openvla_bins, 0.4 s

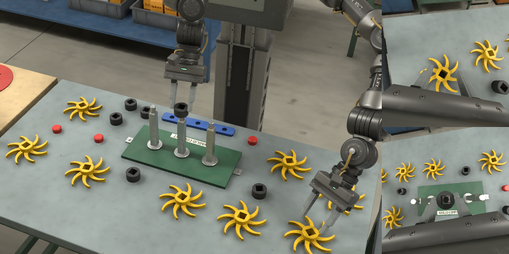R -27 -61 1428, -13 97 20, -97 -17 19, 40. L 314 242 1283, -49 84 22, -62 -51 59, 57. Base. Camera 1932, 1 -76 -65

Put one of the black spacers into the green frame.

127 164 159 128 128 128 71 127 148 144 128 128 128 133 128 128 128
